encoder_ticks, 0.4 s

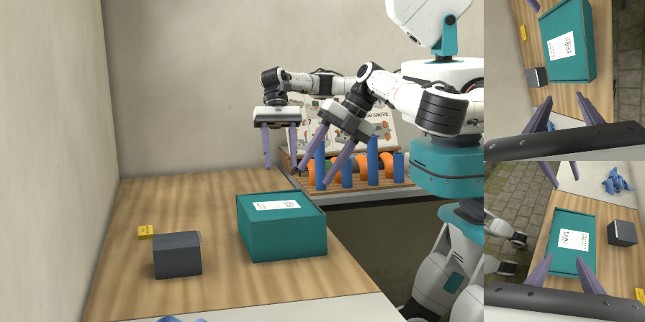R joints 91 42 -81 95 -73 73 -40, 499 -75 188, 5 51 -86, 100 3 8, 60. L joints 97 48 -80 133 -112 95 -6, 459 170 215, 57 2 -82, -82 -3 -57, 60. Torso joints 307. Base. Camera 774 1655 568, -9 -97 -20, -99 11 -7
3082,2521,1130,3129,1221,2883,1590,60,3147,2595,1140,3556,779,3133,1975,60,307,0,0,2048

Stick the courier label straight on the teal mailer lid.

3092,2566,1148,3138,1247,2920,1564,60,3148,2595,1140,3555,780,3133,1974,60,307,0,0,2048
